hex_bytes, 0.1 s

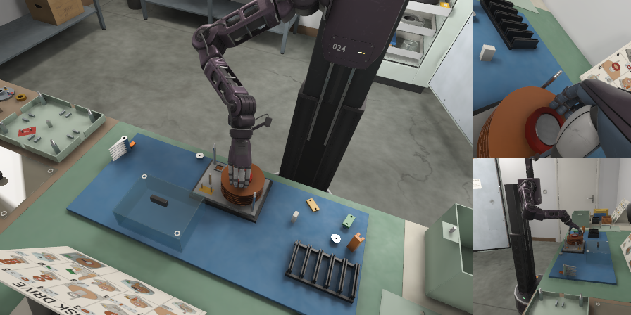R 56 693 556, 1 100 0, 1 0 -100, 65, tips 13 0 104, 17 78 105, 3 77 105, -11 78 102, -23 79 90. Base. Camera 799, 4 74 67, 100 -5 0

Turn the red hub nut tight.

7F27F57F88167F9602339800800800800800800800800800800800800800800800800800800
